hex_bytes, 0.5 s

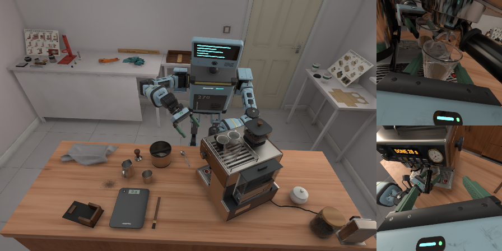R 42 781 848, 63 56 -54, -65 0 -76, 110. L 204 948 766, 5 14 -99, -100 0 -5, 72. Base. Camera 1075, 2 66 75, 100 -3 0

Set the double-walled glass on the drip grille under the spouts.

8008008008008008000008117FC87B8008008006E7800800800
